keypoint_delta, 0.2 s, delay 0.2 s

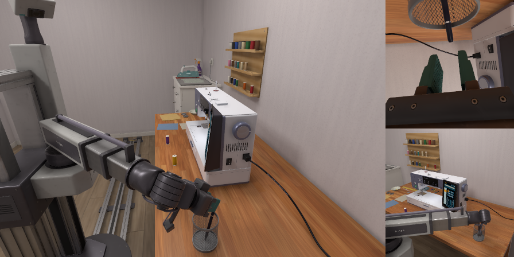R 50 423 465, 59 64 49, -64 0 77, 27. Base. Camera 585, 0 38 93, 100 0 0

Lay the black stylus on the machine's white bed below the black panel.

R508504509491513492491513492 B500500500
